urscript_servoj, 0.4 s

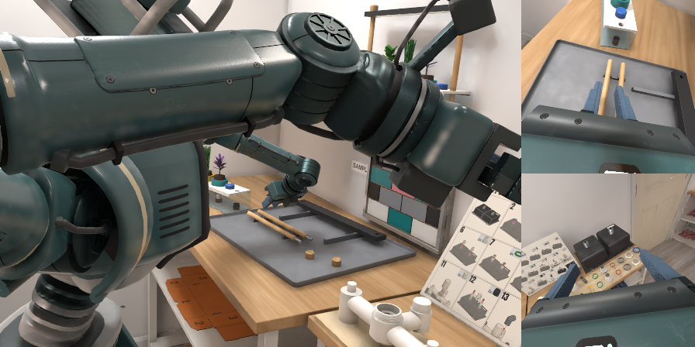R joints 2 112 25 127 -107 48 -123, 480 -304 424, 91 7 -40, 8 -100 0, 110. L joints 81 94 -105 85 50 -95 127, 218 729 85, -48 61 -63, 78 62 0, 25. Torso joints 356. Base. Camera 288 -674 517, -7 97 -24, 99 9 5
servoj([0.0297, 1.9563, 0.4352, 2.2248, -1.8667, 0.8464, -2.1427]) # right
rq_move(0) # right
servoj([1.4175, 1.6337, -1.8326, 1.4852, 0.8728, -1.6625, 2.2097]) # left
rq_move(198) # left
set_torso([0.356])
set_base([0.000, 0.000, 0.0000])

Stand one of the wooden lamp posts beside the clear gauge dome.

servoj([1.4108, 1.5436, -1.8053, 1.5185, 0.9746, -1.6918, 2.2923]) # left
